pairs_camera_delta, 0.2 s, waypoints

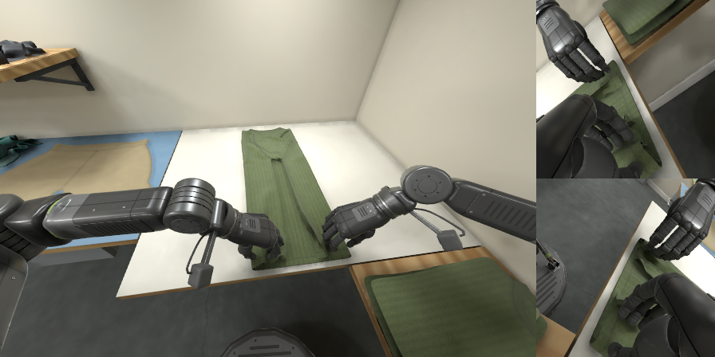R 189 167 453, -3 72 70, -99 8 -12, 28, tips 15 26 124, 21 69 125, 4 69 125, -12 69 122, -27 72 109. L -18 183 429, 1 71 70, -99 11 -10, 26, tips 15 -29 123, 21 -69 125, 4 -70 125, -12 -70 121, -28 -72 109. Base. Head -3 35. Camera 472, 1 -71 -70

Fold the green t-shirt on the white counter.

R: position x=+0 y=+10 z=+7 rotation rx=+0.1 ry=+0.1 rz=+0.1 grip=+2 thumb thumb_x=+0 thumb_y=-2 thumb_z=+0 index index_x=+0 index_y=+1 index_z=+0 middle middle_x=+0 middle_y=+0 middle_z=+0 ring ring_x=+0 ring_y=+0 ring_z=+0 little little_x=+0 little_y=+0 little_z=+0 | L: position x=+2 y=+10 z=+8 grip=+2 thumb thumb_x=+0 thumb_y=+4 thumb_z=+1 index index_x=+0 index_y=-1 index_z=+0 middle middle_x=+0 middle_y=+0 middle_z=+0 ring ring_x=+0 ring_y=+0 ring_z=+0 little little_x=+0 little_y=+0 little_z=+0 | base forward=+0 left=+0 turn_left=+0.0 | head pan=+0.0 tilt=+0.1
